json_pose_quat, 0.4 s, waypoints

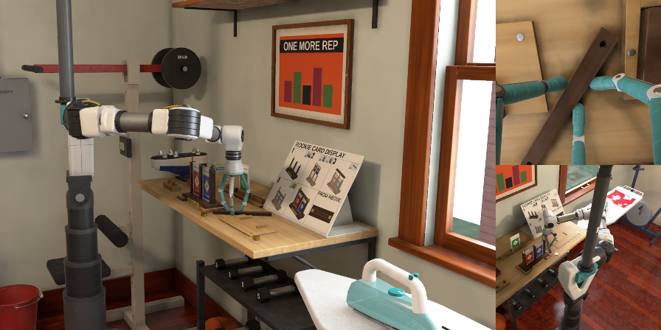R 561 -182 12, 0 0 -100, 39 92 0, 31, tips 0 -22 200, 19 11 199, -19 11 199. Base. Camera -13 -2207 590, 29 94 -19, 96 -30 1
{"arm": {"position": [0.561, -0.182, 0.012], "rotation": [0.001, 0.201, 0.980, -0.001], "gripper": 0.031, "thumb": [0.000, -0.022, 0.200], "index": [0.019, 0.011, 0.199], "middle": [-0.019, 0.011, 0.199]}, "base": [0.000, 0.000, 0.000]}

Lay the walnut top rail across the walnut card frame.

{"arm": {"gripper": 0.016, "thumb": [0.000, 0.012, 0.186], "index": [-0.012, -0.011, 0.185], "middle": [0.012, -0.011, 0.185]}}
